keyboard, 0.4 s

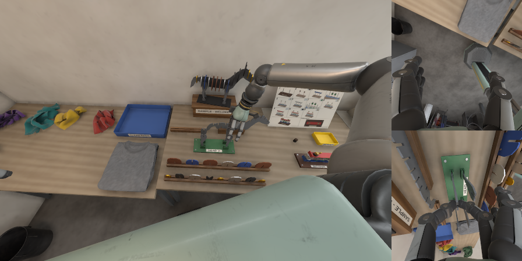R 192 575 448, -25 96 -10, -2 -11 -99, 0, tips 0 -8 144, 23 79 145, 0 8 146, -23 79 145. L -507 293 77, 0 100 0, 96 0 28, 126, tips 0 76 145, 23 -74 147, 0 -74 147, -23 -74 147. Base. Head -16 53. Camera 753, 0 80 60, 100 0 0

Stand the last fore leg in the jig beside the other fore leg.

R> f10
